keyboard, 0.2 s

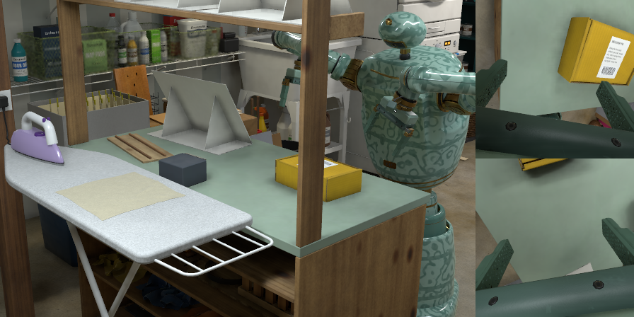R 199 567 2335, -21 97 -16, -77 -26 -59, 110. L 426 581 1952, -36 91 20, -57 -38 73, 110. Base. Camera 1614, 0 31 95, 100 0 0

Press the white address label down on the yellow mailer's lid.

R> a1 r1 w2
